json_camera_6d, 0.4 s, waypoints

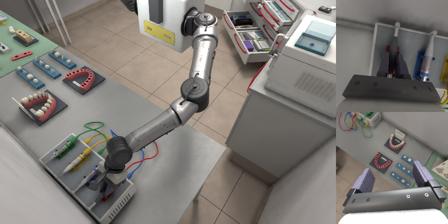R -598 -623 979, -9 99 6, -98 -7 -20, 94. L -220 275 740, -34 86 38, -80 -48 36, 17. Base. Camera 1688, 1 -62 -79
{"right": {"position": [-0.598, -0.623, 0.979], "rotation": [0.191, 0.081, -0.978, -0.978, -0.072, -0.197], "gripper": 0.094}, "left": {"position": [-0.220, 0.275, 0.740], "rotation": [-0.496, 0.181, -0.849, -0.797, -0.482, 0.363], "gripper": 0.017}, "base": [0.000, 0.000, 0.000]}

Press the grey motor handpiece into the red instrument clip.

{"right": {"position": [-0.598, -0.623, 0.979], "rotation": [0.191, 0.080, -0.978, -0.978, -0.072, -0.197], "gripper": 0.094}, "left": {"position": [-0.221, 0.275, 0.740], "rotation": [-0.501, 0.184, -0.846, -0.798, -0.478, 0.368], "gripper": 0.034}, "base": [0.000, 0.000, 0.000]}
